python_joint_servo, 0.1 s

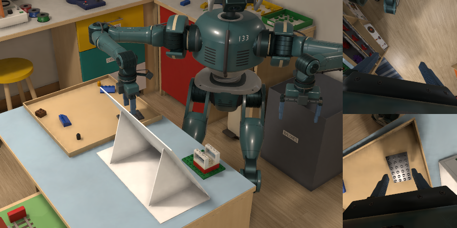R joints 95 87 -91 129 -87 93 -85, 323 -354 56, 0 0 -100, 81 59 0, 62. L joints 110 65 -96 115 -77 97 -129, 393 282 131, 0 0 -100, 0 100 0, 110. Torso joints 270. Base. Camera 1854 100 1079, -82 -15 -55, -18 98 0
right.servo_j([1.651, 1.524, -1.581, 2.244, -1.522, 1.618, -1.481])
right.gripper.move(0.062)
left.servo_j([1.927, 1.130, -1.677, 2.015, -1.340, 1.701, -2.248])
left.gripper.move(0.110)
torso.move(0.270)
base.move(0.000, 0.000, 0.000)

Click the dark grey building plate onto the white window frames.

right.servo_j([1.600, 1.526, -1.612, 2.247, -1.576, 1.556, -1.481])
